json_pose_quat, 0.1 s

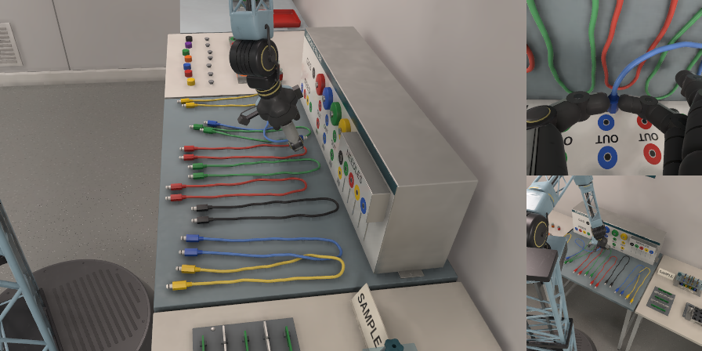R 667 -239 901, 44 -5 -90, 32 94 10, 9, tips 0 -18 158, 30 88 179, 0 14 161, -30 89 178. Camera 34 -1026 1566, 44 65 -62, 84 -54 3
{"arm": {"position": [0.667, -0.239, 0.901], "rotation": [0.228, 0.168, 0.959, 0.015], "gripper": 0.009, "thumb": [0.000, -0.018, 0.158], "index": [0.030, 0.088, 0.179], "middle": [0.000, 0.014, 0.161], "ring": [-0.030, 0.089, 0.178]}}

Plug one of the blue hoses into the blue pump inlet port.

{"arm": {"position": [0.686, -0.252, 0.899], "gripper": 0.000, "thumb": [0.000, -0.006, 0.151], "index": [0.030, 0.091, 0.178], "middle": [0.000, -0.006, 0.149], "ring": [-0.030, 0.091, 0.177]}}
